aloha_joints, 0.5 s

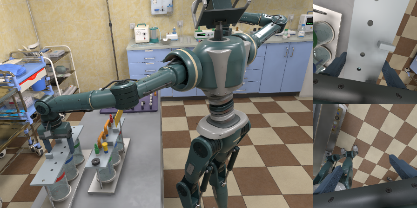R joints 30 109 -7 125 -63 99 -149, 281 -386 340, 0 0 -100, 0 -100 0, 110. L joints 79 105 -90 67 -83 81 -78, 210 732 158, 0 -1 -100, 63 78 -1, 79. Torso joints 483. Base. Camera -626 875 731, 71 -54 -46, -63 -78 -5
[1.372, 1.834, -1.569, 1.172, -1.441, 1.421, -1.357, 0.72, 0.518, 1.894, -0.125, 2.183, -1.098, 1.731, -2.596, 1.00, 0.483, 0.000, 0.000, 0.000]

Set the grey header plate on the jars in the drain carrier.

[1.362, 1.827, -1.604, 1.166, -1.420, 1.381, -1.361, 0.64, 0.520, 1.894, -0.128, 2.183, -1.099, 1.730, -2.597, 1.00, 0.483, 0.000, 0.000, 0.000]
